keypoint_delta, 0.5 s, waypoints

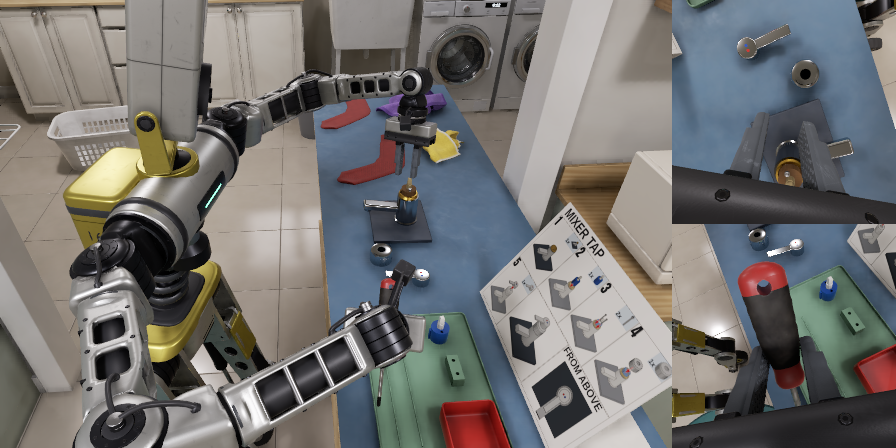R 81 617 529, 14 71 70, 98 -1 -18, 29. L 168 635 1019, -5 97 -24, -85 9 51, 28. Base. Camera 882, 0 62 79, 100 0 0

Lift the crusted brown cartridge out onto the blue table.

R495492425509500498489500501 L524543582506503531520511582
